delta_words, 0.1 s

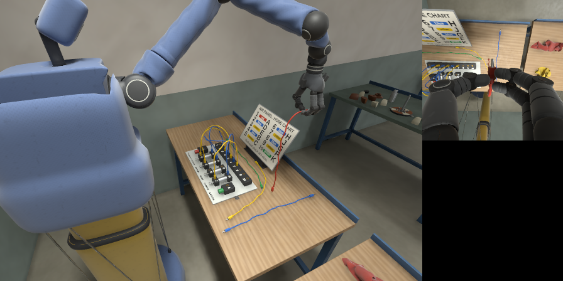R 401 435 836, 1 100 0, 36 -1 -93, 4, tips 0 -16 158, 15 12 160, -15 9 161. Base. Camera 1847, -1 57 82, 100 2 0

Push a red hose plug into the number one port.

R left 4 up 46 near 3 ccw 1 tipleft 1 close 4t500508495i500492496m500492495 B500500500
